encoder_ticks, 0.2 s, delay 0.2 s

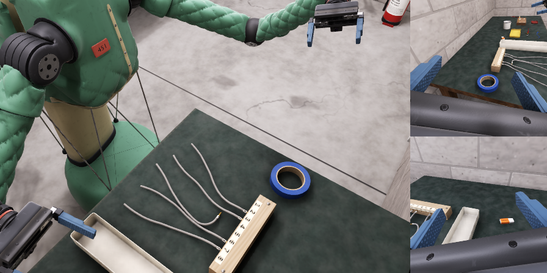R joints 0 49 49 127 -111 70 -12, 580 -649 265, 97 10 -22, 15 -96 22, 110. L joints 57 31 -22 100 102 -68 134, 834 121 318, 21 -96 -18, -94 -15 -31, 110. Torso joints 477. Camera 881 -739 875, -28 57 -78, 89 45 1
2049,2611,2603,3499,787,2848,1910,110,2700,2399,1798,3182,3213,1270,3569,110,477

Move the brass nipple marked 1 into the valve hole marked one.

2033,2648,2596,3497,793,2842,1953,110,2700,2399,1798,3182,3213,1270,3569,110,477
